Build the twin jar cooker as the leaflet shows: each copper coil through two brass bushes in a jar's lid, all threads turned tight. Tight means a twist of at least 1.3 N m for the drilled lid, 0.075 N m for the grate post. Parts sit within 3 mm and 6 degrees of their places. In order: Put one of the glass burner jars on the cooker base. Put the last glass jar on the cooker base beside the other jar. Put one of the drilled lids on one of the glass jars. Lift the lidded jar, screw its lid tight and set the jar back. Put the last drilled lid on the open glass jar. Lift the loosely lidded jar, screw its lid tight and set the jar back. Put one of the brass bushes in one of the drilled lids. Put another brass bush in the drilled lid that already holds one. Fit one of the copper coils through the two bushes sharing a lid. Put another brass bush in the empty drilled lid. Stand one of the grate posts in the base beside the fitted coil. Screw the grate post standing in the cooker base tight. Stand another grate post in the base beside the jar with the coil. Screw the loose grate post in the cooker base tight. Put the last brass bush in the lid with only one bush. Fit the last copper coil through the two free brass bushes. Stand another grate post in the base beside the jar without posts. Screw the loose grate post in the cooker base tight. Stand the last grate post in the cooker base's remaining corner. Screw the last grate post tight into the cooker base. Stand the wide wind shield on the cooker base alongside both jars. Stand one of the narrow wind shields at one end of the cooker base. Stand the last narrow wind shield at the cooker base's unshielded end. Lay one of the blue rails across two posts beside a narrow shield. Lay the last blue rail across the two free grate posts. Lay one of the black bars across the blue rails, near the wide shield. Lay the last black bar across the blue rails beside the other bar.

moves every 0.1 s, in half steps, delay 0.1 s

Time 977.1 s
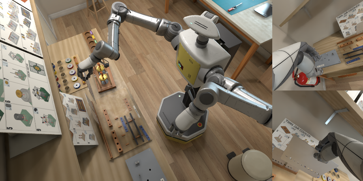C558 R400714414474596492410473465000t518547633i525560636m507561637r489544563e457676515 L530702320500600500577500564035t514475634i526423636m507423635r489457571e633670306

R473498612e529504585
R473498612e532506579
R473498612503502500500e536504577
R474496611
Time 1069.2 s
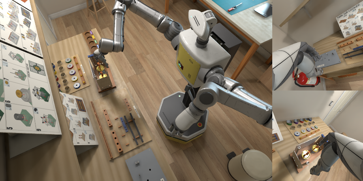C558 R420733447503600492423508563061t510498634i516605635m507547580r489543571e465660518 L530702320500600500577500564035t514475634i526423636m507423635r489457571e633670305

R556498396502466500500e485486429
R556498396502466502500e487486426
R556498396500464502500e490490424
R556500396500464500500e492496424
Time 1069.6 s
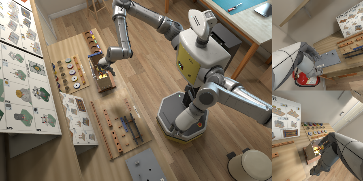C558 R430733428504600495411506545063t510497634i516605635m507547580r489543571e463658507 L530702320500600500577500564035t514475634i526423636m507423635r489457571e633669305

R554498398500464500500e494496421
R556498396502464502500
R556500396500464502500
R556504398500464502500
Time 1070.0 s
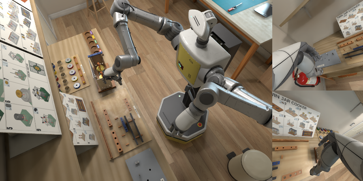C558 R443733403504600498402504518063t510497634i516605635m507547580r489543571e462657486 L530702319500600500577500564035t514475634i526423636m507423635r489457571e633669305

R553514400500466502500e503512418
R551528404500466502500e503518416
R548546407500468502500e501530417
R545560415498470502500e496542421
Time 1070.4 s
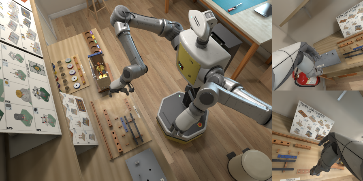C558 R453739382503600500400503494063t510497634i516605635m507547580r489543571e463660469 L530702319500600500577500564035t514475634i526423636m507423635r489457571e633670305

R540576426498474502500e495552427
R535586436498476502500
R532596444498480502500
R529598447498482502500
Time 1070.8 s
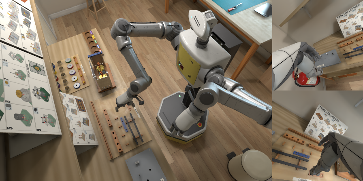C558 R461756368502600501403502477063t510497634i516605635m507547580r489543571e462671454 L530702319500600500577500564035t514475634i526423636m507423635r489457571e633670305

R528602451498482502500e500576441
R527602451498482502500e505576442
R526598453498484502500e509576447
R524590457498484502500e510576453
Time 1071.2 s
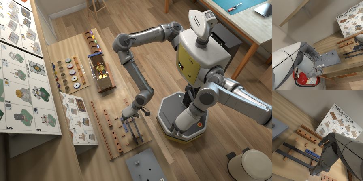C558 R467776357501600501406501465063t510497634i516605635m507547580r489543571e463686442 L530702319500600500577500564035t514475634i526423636m507423635r489457571e633670305

R516570468498488502500e508560467
R511548479498492502500e507540479
R505524493
hold
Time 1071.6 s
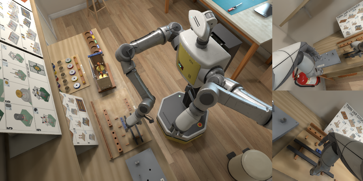C558 R469788351500600501409501459063t510497634i516605635m507547580r489543571e465695436 L530702319500600500577500564035t514475634i526423636m507423635r489457571e632670305

R499500504498500500500
hold
R499500504
R499514506
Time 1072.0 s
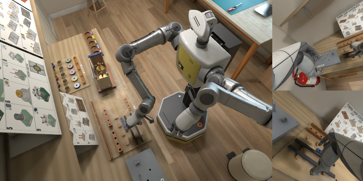C558 R469788351500600501409500459063t510497634i516605635m507547580r489543571e465695437 L530702319500600500577500564035t514475634i526423636m507423635r489457571e633670305

R499528508
R499536506
R501532506498500500500
R501524508
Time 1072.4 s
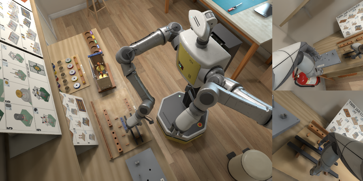C558 R469795352500600500409501459063t510497634i516605635m507547580r489543571e464700437 L530702319500600500577500564035t514475634i526423636m507423635r489457571e632670305

R496514512498500502500
R491506521
R488500531e487496521
R485500540e485492526
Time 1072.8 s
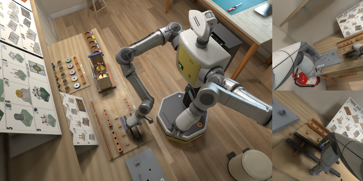C558 R468797355500600500409500459063t510497634i517605635m507547580r489543571e462702439 L530702319500600500577500564035t514475634i526423636m507423635r489457571e633670305

R482498544e482494532
R482498544e481494534
R480498546e481492538
R480500546e483494536 Le497506496
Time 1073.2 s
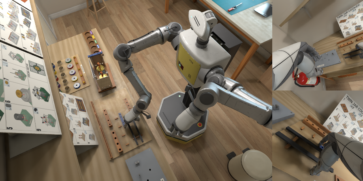C558 R464797363499600499409499459063t510497634i517605635m507547580r489543571e459700445 L530702320500600500577500564035t514475634i526423636m507423635r489457571e633670305

R480500544e483496536
R482498542e483496538
R482500544i499500501e485496536
R485500536
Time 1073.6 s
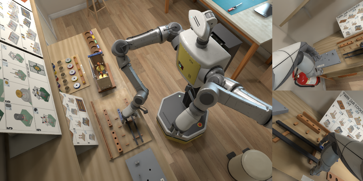C558 R460797371500600499409499459063t510497634i517605635m507547580r489543571e456699453 L530702320500600500577500564035t514475634i526423636m507423635r489457571e633670305

R490498527
R496498516
hold
Ri500499499
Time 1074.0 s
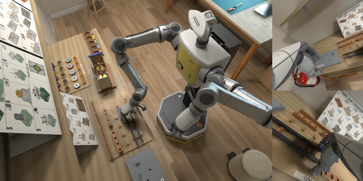C558 R458797376500600499409500459063t510497634i516605636m507547580r489543571e454698458 L530702320500600500577500564035t514475634i526423636m507423635r489457571e633670305

hold
hold
hold
R500498502i500501500
R498498502
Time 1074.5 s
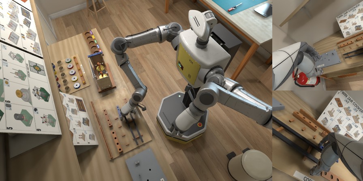C558 R458797376500600500409500459063t510497634i516604635m507547580r489543571e454698458 L530702320500600500577500564035t514475634i526423636m507423635r489457571e632670305

hold
hold
hold
R502486502t500504500i500496500
R502474500t501508500i500492500
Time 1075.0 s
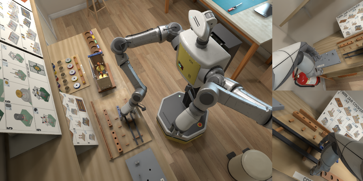C558 R458796376500600500409500459061t510498634i516604635m507547580r489543571e454698458 L530702319500600500577500564035t514475634i526423636m507423635r489457571e632670305

R502462500t502510499i500490499
R502458502t502510496i500490496e504464502
R493462505t502510492i500490492
R485474510t502510490i500490490
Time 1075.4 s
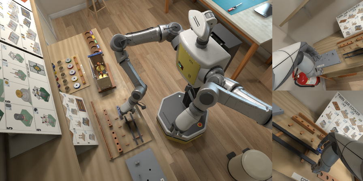C558 R458789375500600499409499459042t512510631i516591632m507547580r489543571e454693459 L530702320500600500577500564035t514475634i526423636m507423635r489457571e633670305

R478488513t502510493i500491493
R478498515t502510497i501491497
R478502517i501491499
R476502517i501495500
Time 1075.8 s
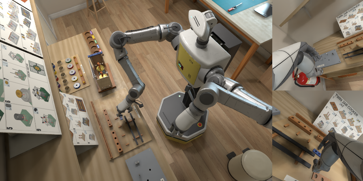C558 R453787378500600500409500459023t515523623i517578624m507547580r489543571e454691462 L530702320500600500577500564035t514475634i526423636m507423635r489457571e633670305

R476500515500500500500t500503500i500497500
R478500515t500503500i500498500
R478500515t500499499i501495499
R478502515t500505498i502491497m500500497r500500498
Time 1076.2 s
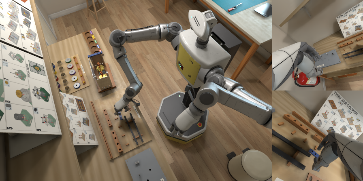C558 R448788381500600500409500459017t516527622i518572623m507547580r489543571e452691467 L530702320500600500577500564035t514475634i526423636m507423635r489457571e633670305

R478502515t500502500i500501500m500500501r500500501e499496508
R476502515i499504501m500500501r500500501e499496508
R476500515500500500500e496502514
R476500515e496506514
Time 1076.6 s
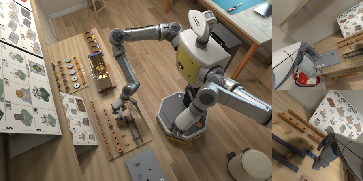C558 R443789383500600500409500459015t516529622i518573623m507547580r489543571e452691469 L530702319500600500577500564035t514475634i526423636m507423635r489457571e633670305

R478500515
R480502516
R487500510
hold
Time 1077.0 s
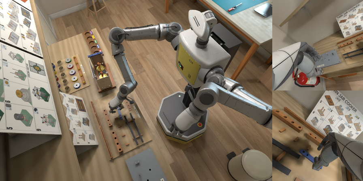C558 R438789386500600500409500459015t516529622i518573623m507547580r489544571e451691472 L530702320500600500577500564035t514475634i526423636m507423635r489457571e633670305

hold
R502498502
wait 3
R507506505500512500500
R515516506500522500500
